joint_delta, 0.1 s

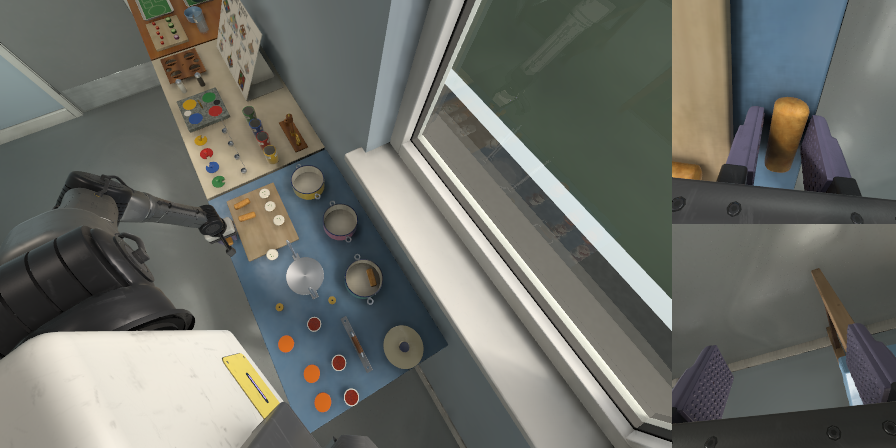R joints -36 29 -95 92 -41 -72 135, -290 -111 142, 0 0 -100, 42 91 0, 94. L joints -12 58 -53 67 64 -22 79, 126 552 14, 0 0 -100, -94 33 0, 33. Torso joints 654. Base. Head 46 69. Camera 199 40 977, 25 26 -93, 72 -69 0

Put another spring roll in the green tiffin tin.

L500500500500500500501487 B500500500
